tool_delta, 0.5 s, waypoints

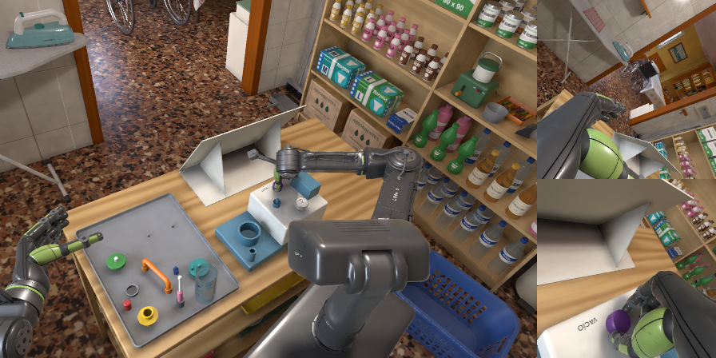R 172 912 881, -1 100 0, 24 0 97, 15, tips 15 26 124, 15 67 126, 7 45 63, -10 43 56, -22 42 51. L -259 628 449, 60 0 80, 78 -25 -58, 96, tips 15 12 123, 21 -106 124, 4 -106 125, -13 -107 122, -28 -104 102. Base. Camera 1060, 11 71 70, 99 -15 0

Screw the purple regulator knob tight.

R501500500498500615486t503517495i503481494m500500500r500500500l500500500 L500499499500500500500 B500500500
